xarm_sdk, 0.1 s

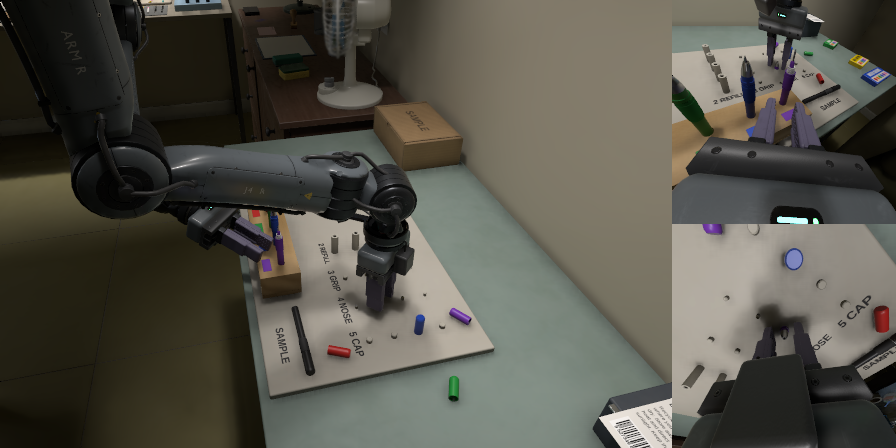R 373 -159 812, 0 0 -100, -68 -73 0, 29. L 181 -50 862, 76 -55 -34, -58 -81 0, 25. Base. Camera 176 -724 1409, 17 78 -60, 98 -20 0
right.set_servo_cartesian([372.9, -159.0, 812.1, 179.9, 0.1, -43.1])
right.set_gripper_position(258)
left.set_servo_cartesian([181.2, -50.0, 862.4, 179.8, -70.3, -35.6])
left.set_gripper_position(224)
base.move(0.0, 0.0, 0.0)

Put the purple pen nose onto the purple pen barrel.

right.set_servo_cartesian([372.8, -159.0, 805.1, 180.0, 0.1, -43.0])
right.set_gripper_position(68)
left.set_servo_cartesian([181.1, -50.1, 862.4, 179.7, -70.3, -35.5])
base.move(0.1, -0.1, 0.0)
